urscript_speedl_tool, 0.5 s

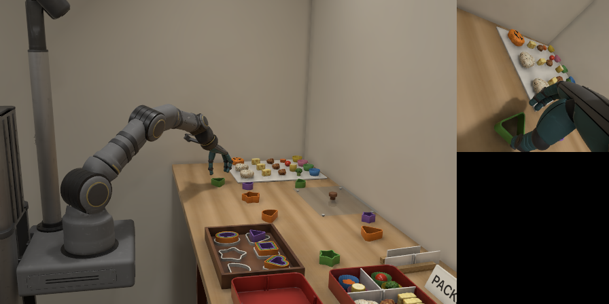R -31 492 1711, 0 100 0, 79 0 61, 54, tips 12 6 105, 17 72 106, 3 73 105. Base. Camera 547, 0 24 97, 100 -1 0

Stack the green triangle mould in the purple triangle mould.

speedl(in_tool([-0.001, 0.001, 0.041, 0.00, 0.00, 0.02]), a=5)
rq_move(84)
set_thumb([0.000, 0.000, 0.000])
set_index([0.000, 0.000, 0.000])
set_middle([0.000, 0.000, 0.000])
set_base([0.000, 0.000, 0.000])
